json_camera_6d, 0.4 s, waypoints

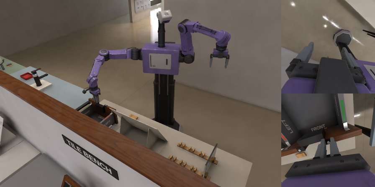R -385 63 1707, 6 83 56, -73 -35 59, 17. L 560 -202 1407, 6 83 56, -96 -10 25, 94. Base. Camera 1157, -6 -83 -56
{"right": {"position": [-0.385, 0.063, 1.707], "rotation": [-0.683, 0.442, -0.582, -0.728, -0.346, 0.592], "gripper": 0.017}, "left": {"position": [0.560, -0.202, 1.407], "rotation": [-0.262, 0.556, -0.789, -0.963, -0.096, 0.252], "gripper": 0.094}, "base": [0.000, 0.000, 0.000]}

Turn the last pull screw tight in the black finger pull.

{"right": {"position": [-0.385, 0.063, 1.707], "rotation": [0.196, 0.538, -0.820, -0.978, 0.163, -0.127], "gripper": 0.017}, "left": {"position": [0.560, -0.202, 1.407], "rotation": [-0.262, 0.555, -0.790, -0.963, -0.096, 0.252], "gripper": 0.094}, "base": [0.000, 0.000, 0.000]}
